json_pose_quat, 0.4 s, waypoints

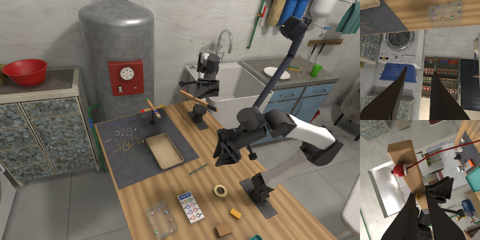R 272 -42 386, 58 80 -15, -21 -2 -98, 17. L 299 214 277, 73 -25 -63, 37 93 6, 38. Camera 665 566 854, -37 -68 -64, -91 41 8
{"right": {"position": [0.272, -0.042, 0.386], "rotation": [0.635, -0.699, 0.291, -0.152], "gripper": 0.017}, "left": {"position": [0.299, 0.214, 0.277], "rotation": [0.427, 0.186, 0.883, -0.053], "gripper": 0.038}}

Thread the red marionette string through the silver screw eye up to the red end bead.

{"right": {"position": [0.268, -0.040, 0.352], "rotation": [0.599, -0.671, 0.390, -0.197], "gripper": 0.007}}
